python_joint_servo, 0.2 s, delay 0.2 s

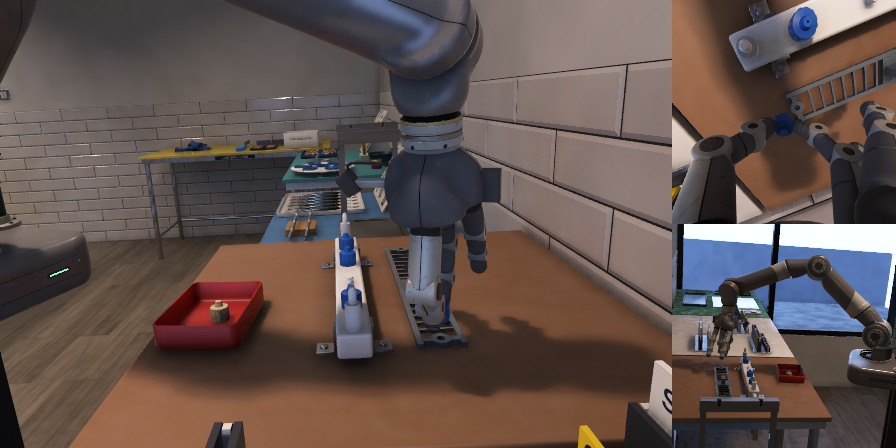R joints 7 43 23 73 -29 75 -95, 718 116 73, 1 15 -99, 5 99 15, 18, tips 0 -22 174, 30 101 174, 0 19 177, -30 101 174. Torso joints 707. Camera 799 -387 296, -36 90 -25, 93 35 -5
arm.servo_j([0.131, 0.759, 0.405, 1.281, -0.511, 1.312, -1.659])
arm.gripper.move(0.018)
arm.move_thumb(0.000, -0.022, 0.174)
arm.move_index(0.030, 0.101, 0.174)
arm.move_middle(0.000, 0.019, 0.177)
arm.move_ring(-0.030, 0.101, 0.174)
torso.move(0.707)

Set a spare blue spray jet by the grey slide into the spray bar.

arm.servo_j([0.257, 0.672, 0.620, 1.473, -0.543, 1.241, -2.277])
arm.gripper.move(0.003)
arm.move_thumb(0.000, 0.006, 0.161)
arm.move_index(0.030, 0.097, 0.176)
arm.move_middle(0.000, -0.023, 0.153)
arm.move_ring(-0.030, 0.097, 0.176)
